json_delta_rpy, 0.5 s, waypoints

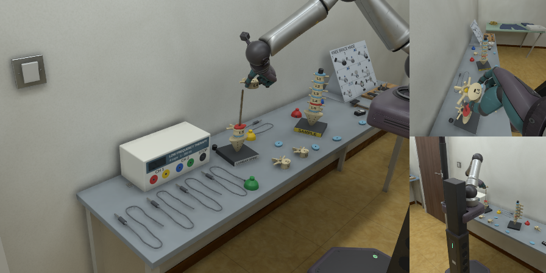R 539 253 331, 57 -11 -82, -19 -98 0, 29, tips 15 17 124, 15 76 125, 6 45 63, -11 43 56, -22 42 51. Base. Camera -308 1357 817, 62 -63 -46, -70 -72 4

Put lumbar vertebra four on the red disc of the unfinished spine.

{"arm": {"position": {"x": 44.0, "y": 3.1, "z": -12.9}, "rotation": {"roll": -0.1, "pitch": 0.2, "yaw": -1.0}, "grip": 0.15, "thumb": {"thumb_x": 1.5, "thumb_y": 14.0, "thumb_z": -2.1}, "index": {"index_x": 1.4, "index_y": -13.2, "index_z": -2.0}, "middle": {"middle_x": 0.0, "middle_y": 0.1, "middle_z": 0.0}, "ring": {"ring_x": -0.2, "ring_y": 0.2, "ring_z": -0.2}, "little": {"little_x": 0.5, "little_y": 0.0, "little_z": -0.1}}, "base": {"forward": 0.0, "left": -0.1, "turn_left": 0.0}}
